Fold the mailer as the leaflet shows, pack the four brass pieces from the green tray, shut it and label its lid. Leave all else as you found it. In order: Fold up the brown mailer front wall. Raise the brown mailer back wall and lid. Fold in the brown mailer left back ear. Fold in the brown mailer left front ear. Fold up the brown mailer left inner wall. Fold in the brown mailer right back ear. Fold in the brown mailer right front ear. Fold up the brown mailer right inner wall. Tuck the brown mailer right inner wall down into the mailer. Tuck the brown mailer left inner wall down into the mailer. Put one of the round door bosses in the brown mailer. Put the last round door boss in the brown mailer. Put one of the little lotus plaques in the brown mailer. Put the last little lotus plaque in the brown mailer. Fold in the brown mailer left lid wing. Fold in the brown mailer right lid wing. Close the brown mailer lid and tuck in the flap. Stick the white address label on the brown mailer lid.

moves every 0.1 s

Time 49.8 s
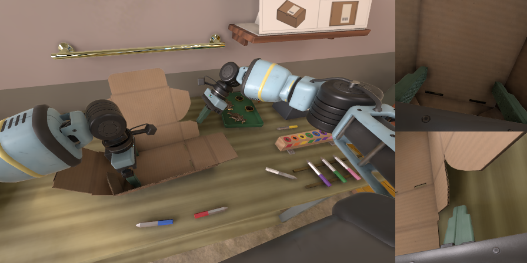C546 R499601360446579472466510594000e580548318 L451608311500600500534500406105e394552259 E483546

R483508483501500501500 L500514500
R493508480503500501500 L500515500
R500508475506500501500e528496495
R502512466510499501500e537494491
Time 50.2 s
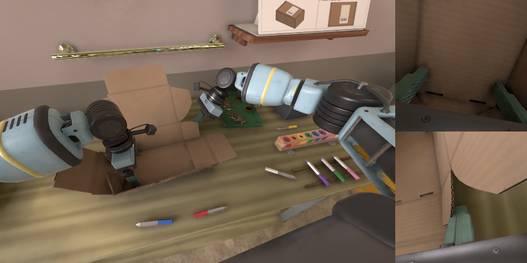C546 R496601353444579477467504594000e586548317 L450609311500600500535500406105e394553259 E483546

R502514462514499502500e539495489
R496505466518500503500e532489489 Le500503500
R491494471520501502500
R484493475519501498500
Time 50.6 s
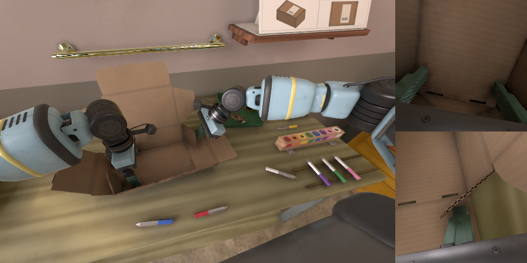C546 R495604338441581497467479592000e598543313 L450608311500600500534500406105e394552260 E483546

R479494480516502494500
R477496488512504490500
R478499495508505487500
R480503501506505487500
